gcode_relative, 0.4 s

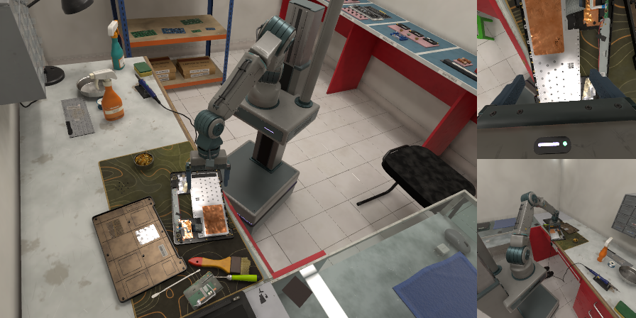R 631 194 847, 11 13 -99, 77 -63 0, 110. Base. Camera 1114 617 1615, -59 -39 -71, -64 76 12

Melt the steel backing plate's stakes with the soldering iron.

G91 G1 X-0.2 Y0.2 Z4.0
